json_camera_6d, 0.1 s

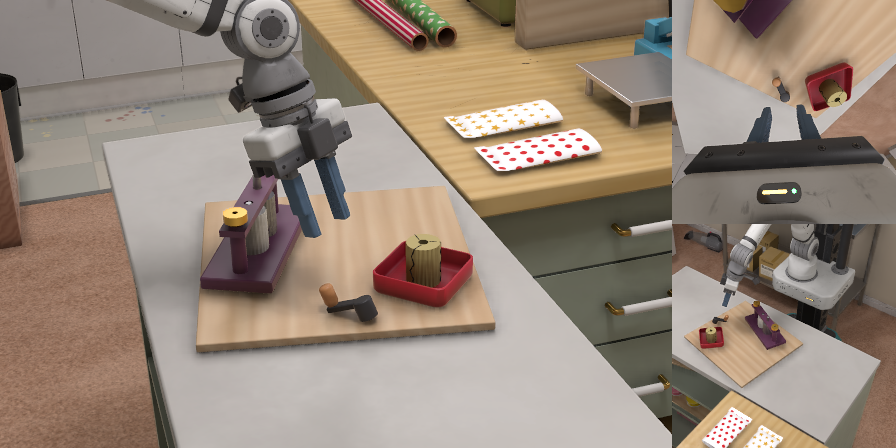R -12 -7 1249, 31 90 32, 70 -44 56, 36. Camera 708, -4 -88 -47
{"arm": {"position": [-0.012, -0.007, 1.249], "rotation": [-0.646, -0.055, 0.761, 0.699, -0.442, 0.562], "gripper": 0.036}}

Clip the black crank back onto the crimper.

{"arm": {"position": [0.009, 0.005, 1.240], "rotation": [-0.716, 0.059, 0.695, 0.599, -0.459, 0.656], "gripper": 0.036}}
